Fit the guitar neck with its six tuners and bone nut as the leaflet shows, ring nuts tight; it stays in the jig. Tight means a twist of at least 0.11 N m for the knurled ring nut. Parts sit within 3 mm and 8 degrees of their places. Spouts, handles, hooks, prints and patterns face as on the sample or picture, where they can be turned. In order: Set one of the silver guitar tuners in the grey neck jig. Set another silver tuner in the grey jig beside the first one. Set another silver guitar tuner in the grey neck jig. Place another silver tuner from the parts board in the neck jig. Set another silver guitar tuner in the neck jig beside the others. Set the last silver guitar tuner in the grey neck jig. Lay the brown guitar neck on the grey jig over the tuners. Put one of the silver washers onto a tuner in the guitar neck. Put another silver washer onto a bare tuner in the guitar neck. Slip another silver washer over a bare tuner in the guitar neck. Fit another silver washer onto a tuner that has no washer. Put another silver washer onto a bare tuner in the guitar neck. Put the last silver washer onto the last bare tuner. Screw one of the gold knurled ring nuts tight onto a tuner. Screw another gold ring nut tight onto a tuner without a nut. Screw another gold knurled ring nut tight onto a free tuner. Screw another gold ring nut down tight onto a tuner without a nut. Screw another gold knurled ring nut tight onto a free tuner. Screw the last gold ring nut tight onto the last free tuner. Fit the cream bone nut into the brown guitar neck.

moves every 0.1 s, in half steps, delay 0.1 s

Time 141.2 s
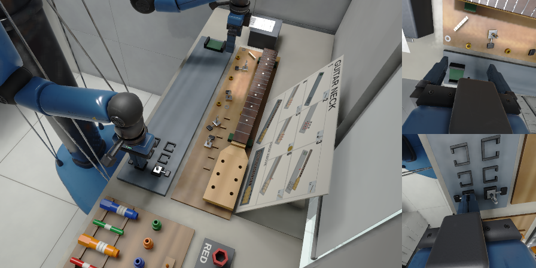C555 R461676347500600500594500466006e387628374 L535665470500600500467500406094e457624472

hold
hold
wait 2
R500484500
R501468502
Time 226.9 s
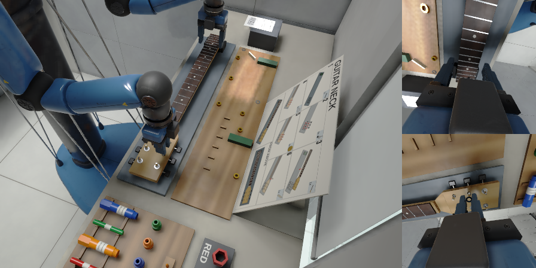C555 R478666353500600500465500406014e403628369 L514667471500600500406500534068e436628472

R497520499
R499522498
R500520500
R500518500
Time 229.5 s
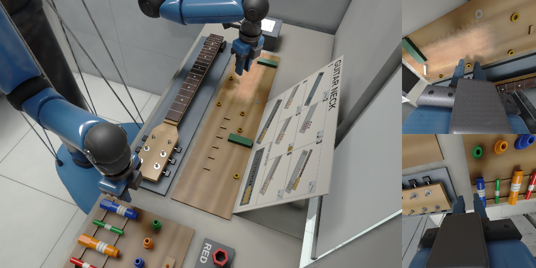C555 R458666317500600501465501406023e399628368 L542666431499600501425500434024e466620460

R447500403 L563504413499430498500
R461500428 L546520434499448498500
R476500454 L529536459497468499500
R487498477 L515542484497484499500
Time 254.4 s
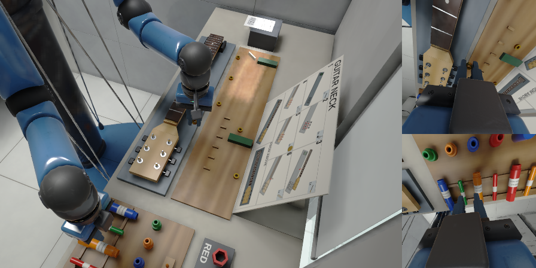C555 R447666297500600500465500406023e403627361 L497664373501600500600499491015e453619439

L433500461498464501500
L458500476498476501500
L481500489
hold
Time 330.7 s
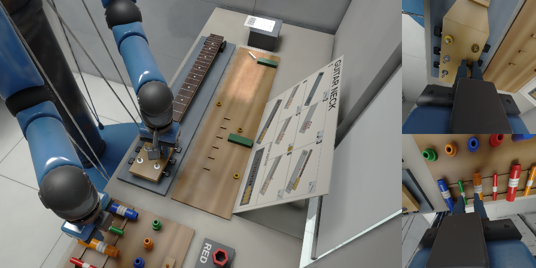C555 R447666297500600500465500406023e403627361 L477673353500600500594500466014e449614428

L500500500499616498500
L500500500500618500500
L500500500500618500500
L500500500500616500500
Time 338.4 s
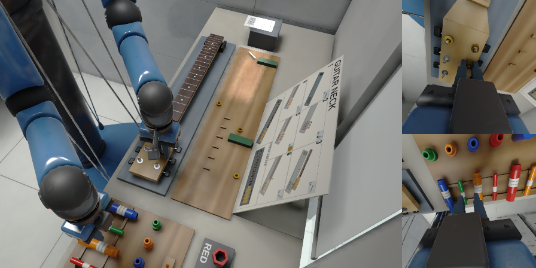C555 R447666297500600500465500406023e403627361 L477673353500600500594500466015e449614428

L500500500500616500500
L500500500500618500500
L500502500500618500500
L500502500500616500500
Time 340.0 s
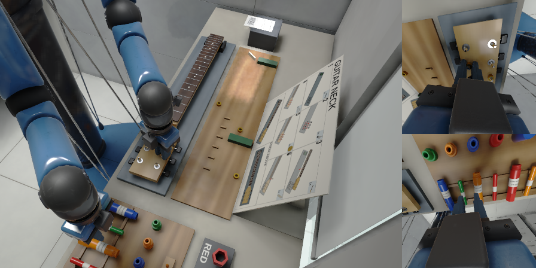C555 R447666297500600500465500406023e403627361 L477673353500600500429500571015e449614428

L500502500500618500500
L500502500500616500500
L500502500500616500500
L500502500500618500500
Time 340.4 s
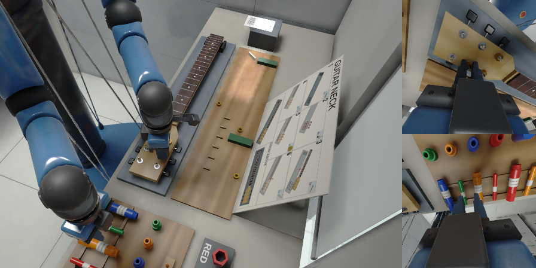C555 R447666297500600500465500406023e403627361 L477673353500600500511500599015e449614428

L500500500500618500500
L500500500500590500500
L500500500500542500500
hold
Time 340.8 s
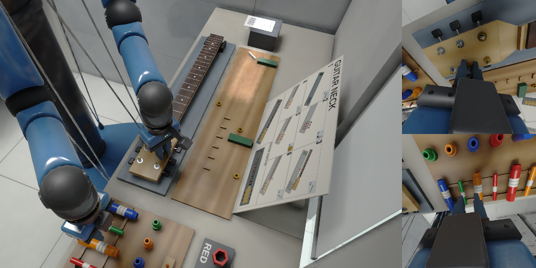C555 R447666297500600500465500406023e403627361 L477673353500600500580500560015e449614428

hold
L500500500500500500510
L500500500500500500505
hold
hold
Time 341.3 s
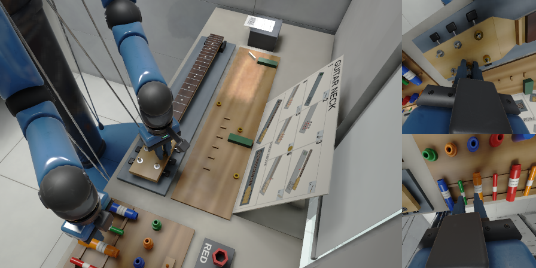C555 R447666297500600500465500406023e403627361 L477673353500600500583500556019e449614428

L500500500500492500500
L500500500500450500500
L500498500500406500500
L498498501500388500500
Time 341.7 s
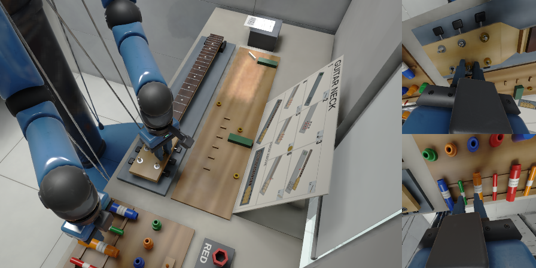C555 R447666297500600500465500406023e403627361 L477673353500600500565500576020e449614428

L498500501500384500500
L500500500500384500500
L500500500500384500500
L500500500500382500500
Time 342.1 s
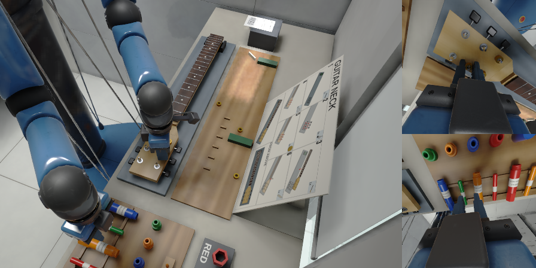C555 R447666297500600500465500406023e403627361 L477673353500600500483500598020e449614428

L500500500500382500500
L500498500500384500500
L500498500500384500500
L500500500500384500500
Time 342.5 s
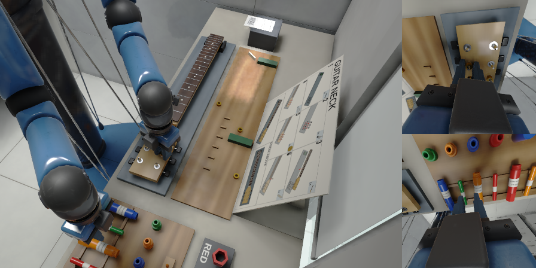C555 R447666297500600500465500406023e403627361 L477673353500600500412500548020e449614428

L500500500500384500500
L498500501500384500500
L498498501500384500500
L500500500500382500500
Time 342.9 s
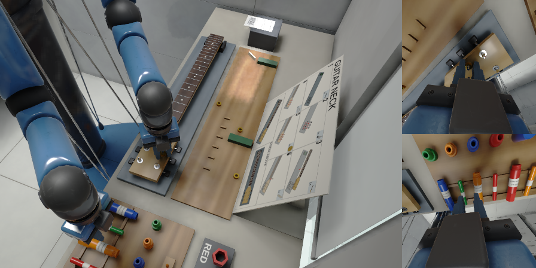C555 R447666297500600500465500406023e403627361 L477673353500600500408500462020e449614428

L500500500500390500500
L500500500498432501500
L500498500498478501500
hold
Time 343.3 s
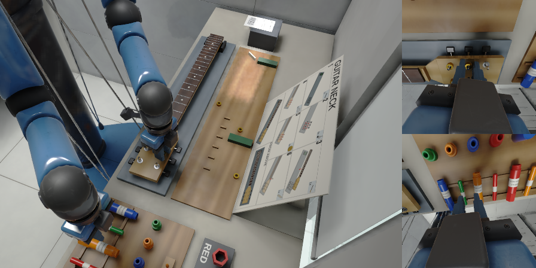C555 R447666297500600500465500406023e403627361 L477673353500600500449500414020e449614428

hold
L500500500500500500480
hold
hold
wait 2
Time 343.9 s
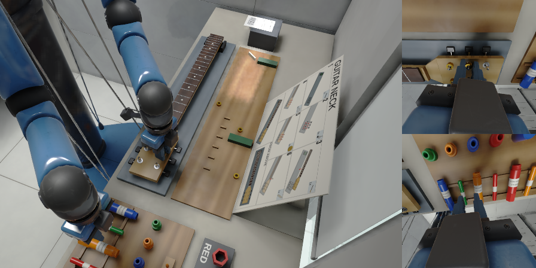C555 R447666297500600500465500406023e403627361 L477673353500600500449500414014e449615428

hold
L500500500500508500500
L500500500500544500500
L500500500500582500500
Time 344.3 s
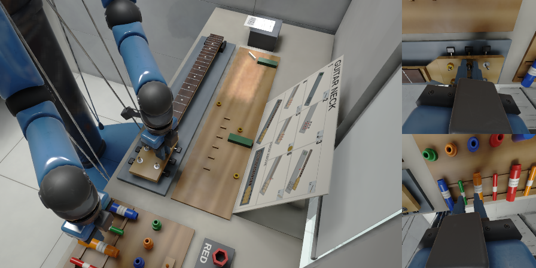C555 R447666297500600500465500406023e403627361 L477673353500600500443500418014e449615428

L500500500500598500500
L500500500502600499500
L500500500501600497500
L500500500499600498500
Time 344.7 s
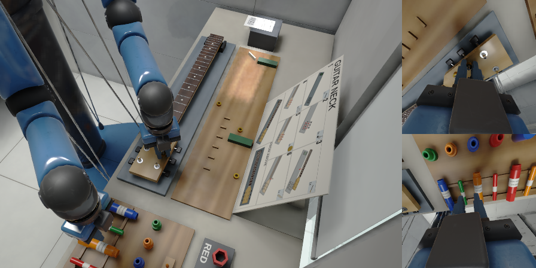C555 R447666297500600500465500406023e403627361 L477673353500600500403500478014e449614428

L500500500500600500500
L500500500500600500500
L500500500500602500500
L500500500500602500500
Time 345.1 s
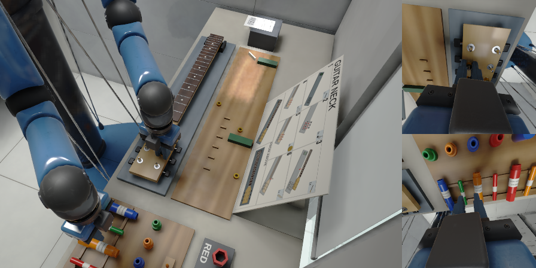C555 R447666297500600500465500406023e403627361 L477673353500600500414500551014e449614428

L500500500500602500500
L500500500500596500500
L500500500500560500500
L500500500499522498500
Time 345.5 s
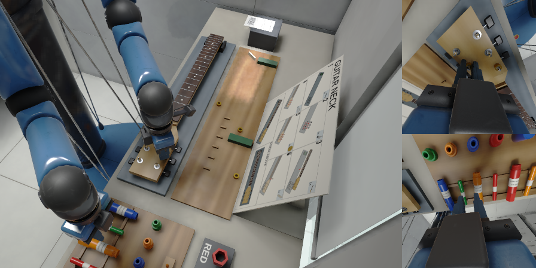C555 R447666297500600500465500406023e403627361 L477673353500600500468500595015e449614427

hold
L500500500500500500500
L500500500500506500500
L500500500500546500500
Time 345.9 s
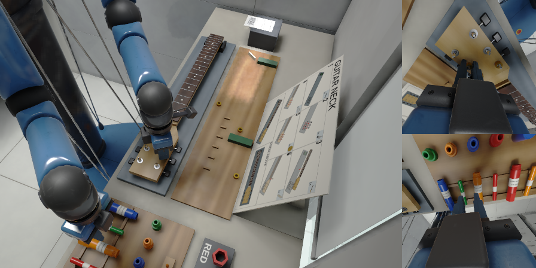C555 R447666297500600500465500406023e403627361 L477673353500600500473500596014e449614428

L500500500500580500500
L500500500500558500500
L500500500500522500500
hold
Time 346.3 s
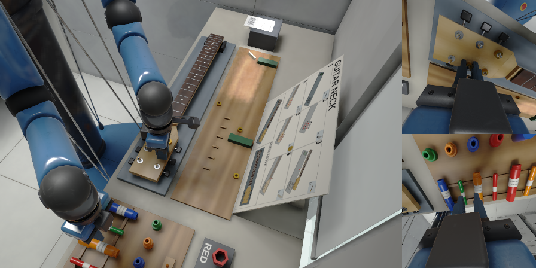C555 R447666297500600500465500406023e403627361 L477673353500600500512500599015e449614428

hold
L498500501500502500510
L498500501500502500508
hold
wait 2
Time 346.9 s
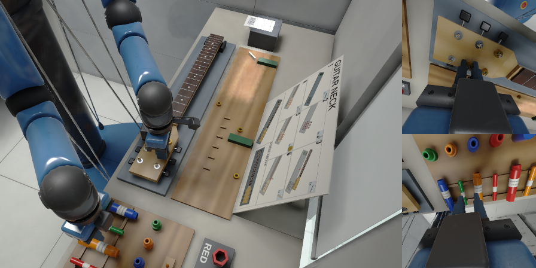C555 R447666297500600500465500406023e403627361 L477673353500600500514500599021e449615428

hold
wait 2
R515500508500494500500 L502482499
R533500518500484500500 L503464507500496500500
R556498529500472500500 L515460531500480500500
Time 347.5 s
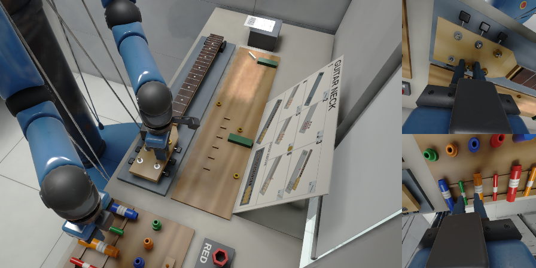C555 R448666298500600500467500406023e403627360 L477672353500600500514500599023e449615428

R577498541500460500500 L530468559500464500500
R592498549500454500500 L542482584500450500500
R597500551500452500500 L550494600501440502500
R600498552500450500500 L553500607501436502500
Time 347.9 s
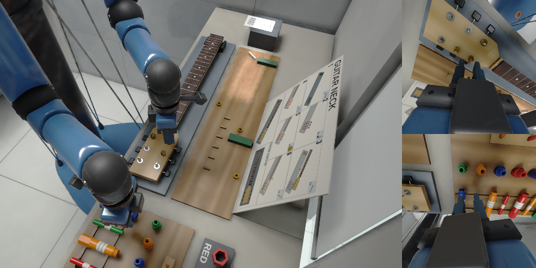C555 R464666306499600500494500400023e408626359 L483665365500600500489500599023e449619436

R600498552502448499500 L553502607500434500500
R598500553501450497500 L551502607502434499500
R598500553501450497500 L551500607502436499500
R599498550500450500500 L553500606502436499500
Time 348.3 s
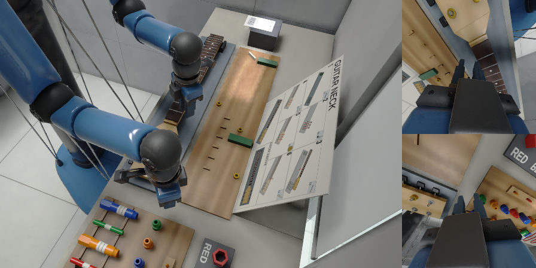C555 R486666318499600500533500406023e419624357 L495665389500600500442500582023e448624451

R600498552500450500500 L554500605500436500500
R600500552502450499500 L554500605500436500500
R599500550501450497500 L553500607502436499500
R597500549499450498500 L553500607502436499500
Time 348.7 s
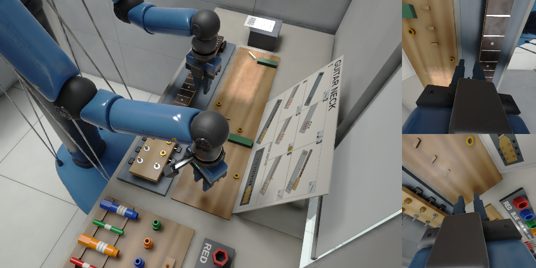C555 R511667331499600500570501429023e439616357 L508665415500600499408500538023e446626462

R589506546499454498500 L553502606503436501500
R567520534501466497500 L553500606503434501500
R542536522502478499500 L554500605502434499500
R520540508 L554500605501436497500
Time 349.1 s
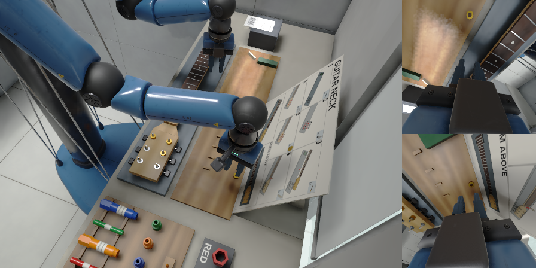C555 R528669339499600500587500452023e450609358 L518665436499600500400499495023e447626466

R505532502499498498500 L553500606502436499500
R497518499 L551498602500438500500
R497506499 L548498592500444500500
L535500570502458499500
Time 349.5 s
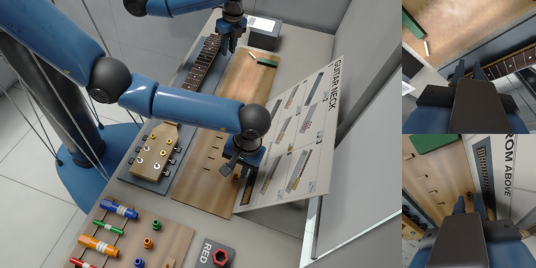C555 R530676341500600500590500456023e453606358 L530665459500600499414499449023e453625470

L523500544502474499500
L511500519502488499500
L504498505
hold
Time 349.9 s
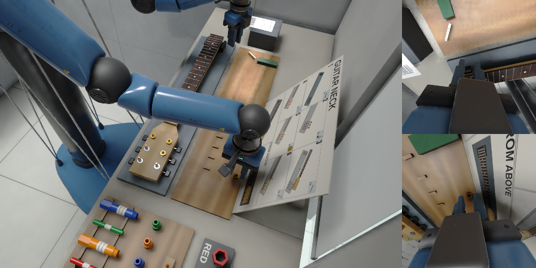C555 R530676341500600500590500455023e453607358 L535665470500600500428500430023e457624472

hold
hold
hold
R500514500
